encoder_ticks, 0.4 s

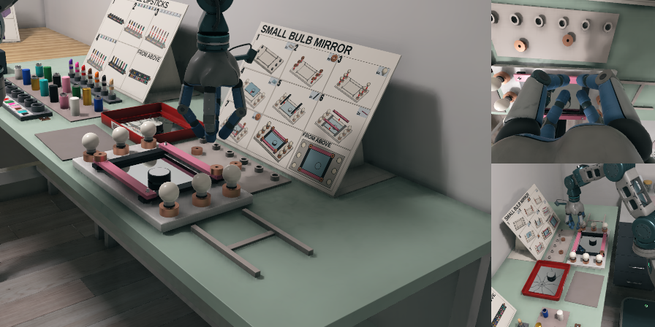R joints -29 60 33 90 0 57 100, 576 -147 112, 1 0 -100, -66 -75 0, 24, tips 0 -21 158, 22 0 158, 0 22 158, -21 0 157. Torso joints 587. Camera -69 -1047 501, 58 72 -38, 79 -62 4
1720,2736,2423,3073,2046,2691,3182,24,0,-21,158,22,0,158,0,22,158,-21,0,157,587

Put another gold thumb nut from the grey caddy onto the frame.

1698,2608,2429,3066,2052,2697,2782,24,0,-21,158,21,0,158,0,22,158,-22,0,158,587
